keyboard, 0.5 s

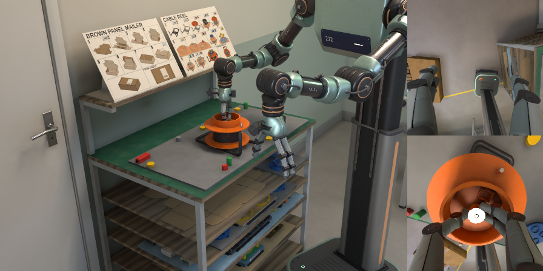R 70 719 1834, 0 100 0, 24 0 97, 20, tips 0 -19 144, 12 16 145, -12 21 147. L 173 584 1140, 0 100 0, -53 0 85, 126, tips 0 75 145, 12 -74 147, -12 -74 147. Base. Camera 853, -1 40 92, 100 4 0

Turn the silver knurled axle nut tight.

R> z7 thumb 0 -33 15 index 0 23 8 middle 0 31 11
